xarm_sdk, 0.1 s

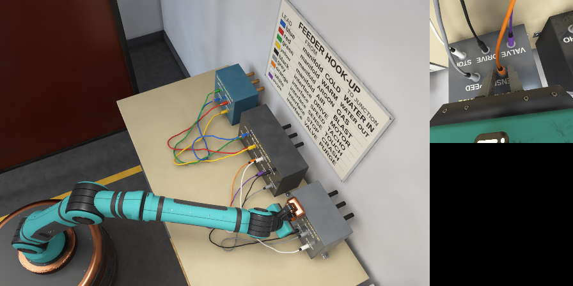R 897 -677 124, 73 -17 -67, 23 97 0, 26. Camera 374 -826 1352, 34 40 -85, 79 -62 3
arm.set_servo_cartesian([897.4, -676.9, 124.5, -179.8, 48.2, 166.9])
arm.set_gripper_position(204)

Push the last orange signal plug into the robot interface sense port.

arm.set_servo_cartesian([878.6, -667.2, 148.1, -179.7, 48.2, 167.0])
